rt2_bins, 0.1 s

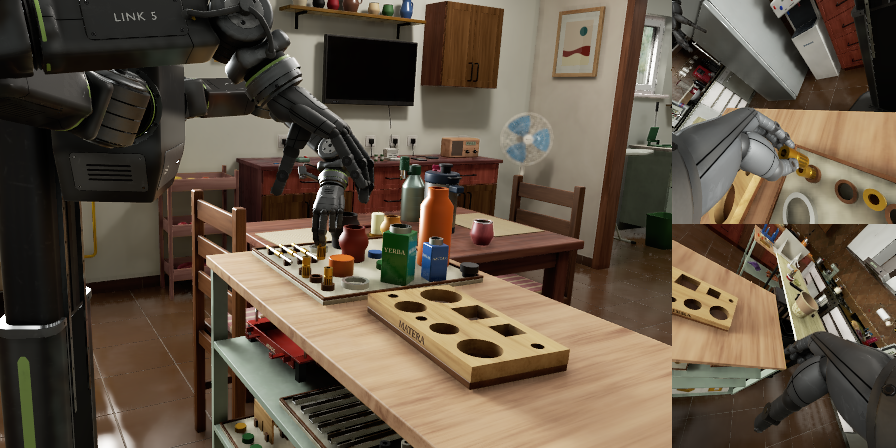R 360 -420 319, 0 0 -100, 98 -18 0, 81, tips 13 -10 103, 18 89 104, 3 90 105, -11 90 102, -24 88 86. L 410 137 122, 0 0 -100, 25 97 0, 12, tips 13 -26 104, 20 -50 105, 6 -51 106, -8 -34 52, -17 -33 47. Base. Camera 307 -1086 426, 11 97 -21, 99 -10 4

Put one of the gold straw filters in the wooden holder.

0 128 128 128 128 128 128 0 128 128 128 128 128 128 128 128 128 128 128 128 128 128 128 138 112 129 128 128 134 255 128 127 128 128 128 128 127 129 127 128 128 127 127 128 127 128 128 128
